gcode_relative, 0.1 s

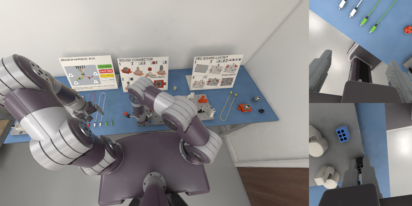R 303 60 29, 0 -1 -100, -100 1 0, 10. L 306 345 226, 0 0 -100, 45 -89 0, 94. Base. Camera 8 -4 874, 49 -5 -87, -9 -100 0

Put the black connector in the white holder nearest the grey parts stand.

T1 G91 G1 X0.0 Y0.0 Z6.5 A0.0 B0.0 C0.0 S0.0
